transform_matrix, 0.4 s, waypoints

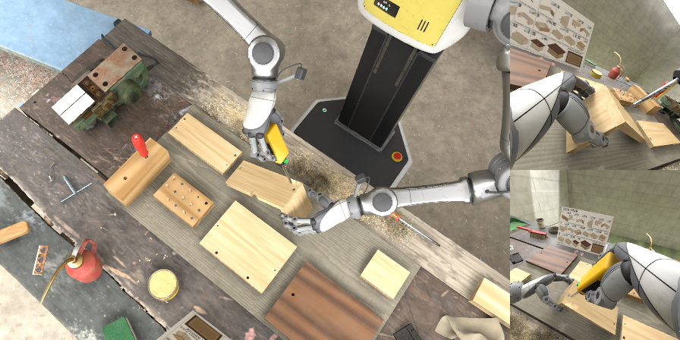R 571 -61 1065, 2 48 -88, 100 6 6, 35, tips 14 25 134, 26 76 135, 6 77 135, -11 46 60. L 597 41 885, 7 -90 -44, -100 -6 -3, 83, tips 10 1 134, 26 -99 136, 7 -100 135, -10 -100 131. Base. Camera 999 182 2055, -33 -23 -92, -61 79 2
right matrix: -0.083 0.996 0.021 0.571 0.877 0.063 0.477 -0.061 0.474 0.059 -0.879 1.065; gripper: 0.035; thumb: 0.014 0.025 0.134; index: 0.026 0.076 0.135; middle: 0.006 0.077 0.135; ring: -0.011 0.046 0.060
left matrix: 0.000 -0.998 0.070 0.597 -0.440 -0.063 -0.896 0.041 0.898 -0.031 -0.439 0.885; gripper: 0.083; thumb: 0.010 0.001 0.134; index: 0.026 -0.099 0.136; middle: 0.007 -0.100 0.135; ring: -0.010 -0.100 0.131
base: 0.000 0.000 0.000

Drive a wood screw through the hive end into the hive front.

right matrix: -0.085 0.996 0.022 0.571 0.874 0.064 0.481 -0.060 0.478 0.061 -0.876 1.066; gripper: 0.021; thumb: 0.017 0.068 0.116; index: 0.023 0.052 0.127; middle: 0.005 0.055 0.126; ring: -0.011 0.046 0.061
left matrix: -0.004 -0.998 0.067 0.597 -0.441 -0.058 -0.895 0.041 0.897 -0.033 -0.440 0.884; gripper: 0.069; thumb: 0.006 -0.047 0.128; index: 0.025 -0.073 0.135; middle: 0.006 -0.086 0.134; ring: -0.011 -0.092 0.132
base: 0.000 0.001 0.000
